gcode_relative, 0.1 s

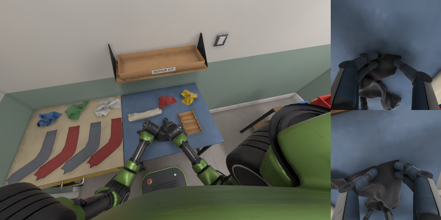R 397 -127 798, -1 0 -100, -100 4 1, 37, tips 0 -27 145, 12 27 146, -12 27 147. L 448 20 797, 0 0 -100, 97 25 -1, 35, tips 0 26 145, 12 -26 146, -12 -26 146. Base. Camera 97 -16 1669, 51 -12 -85, -23 -97 0

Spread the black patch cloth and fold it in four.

T1 G91 G1 X0.4 Y0.0 Z-0.1 A0.0 B0.0 C0.0 S28.5
T2 G91 G1 X0.0 Y0.0 Z0.0 A0.0 B0.0 C0.0 S26.2
